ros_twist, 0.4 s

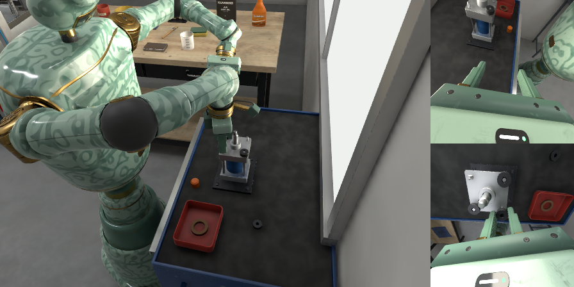R 424 -27 159, 0 0 -100, 29 -96 0, 25. L 363 225 152, -1 -77 -64, -100 0 1, 70. Base. Camera 575 -636 795, -19 68 -71, 97 22 -5

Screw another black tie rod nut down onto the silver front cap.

right_twist: {linear: {x: 0.000, y: 0.001, z: -0.032}, angular: {x: 0.00, y: 0.00, z: 0.00}}
right_gripper: {position: 0.015}
left_twist: {linear: {x: 0.000, y: 0.000, z: 0.000}, angular: {x: 0.00, y: 0.00, z: 0.00}}
left_gripper: {position: 0.070}
cmd_vel: {linear: {x: 0.000, y: 0.000}, angular: {z: 0.000}}
